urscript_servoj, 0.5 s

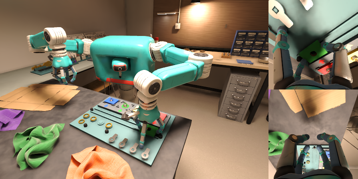R joints 97 47 -63 101 101 -101 -49, 446 -123 952, 1 -1 -100, -58 82 -1, 33, tips 0 -23 123, 23 0 123, 0 23 123, -23 0 123. L joints 78 62 -65 84 -85 97 -53, 514 328 830, -14 0 -99, -3 -100 0, 59, tips 0 36 123, 85 0 117, 0 -37 123, -86 0 117. Torso joints 311. Base. Camera 919 432 1221, -83 -33 -46, -36 93 -3
servoj([1.6935, 0.8197, -1.0958, 1.7552, 1.7683, -1.7638, -0.8617]) # right
rq_move(189) # right
set_thumb([0.000, -0.023, 0.123]) # right
set_index([0.023, 0.000, 0.123]) # right
set_middle([0.000, 0.023, 0.123]) # right
set_ring([-0.023, 0.000, 0.123]) # right
servoj([1.3553, 1.0851, -1.1387, 1.4677, -1.4862, 1.6855, -0.9290]) # left
rq_move(136) # left
set_thumb([0.000, 0.036, 0.123]) # left
set_index([0.085, 0.000, 0.117]) # left
set_middle([0.000, -0.037, 0.123]) # left
set_ring([-0.086, 0.000, 0.117]) # left
set_torso([0.311])
set_base([0.000, 0.000, 0.0000])

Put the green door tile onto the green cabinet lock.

servoj([1.4037, 1.0998, -1.1180, 1.4806, -1.4515, 1.7416, -0.9083]) # left
rq_move(165) # left
set_thumb([0.000, 0.022, 0.119]) # left
set_index([0.080, 0.000, 0.120]) # left
set_middle([0.000, -0.016, 0.117]) # left
set_ring([-0.075, 0.000, 0.122]) # left
